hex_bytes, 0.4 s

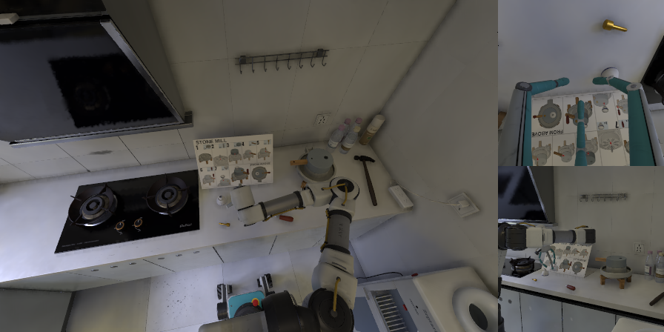R -51 919 425, -8 92 39, -87 -26 42, 56, tips 0 -34 199, 30 17 199, -30 17 199. Base. Camera 1025, 0 82 57, 100 0 0

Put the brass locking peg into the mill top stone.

C247F7863991A605E7AEA800800800800800800800800800800800800
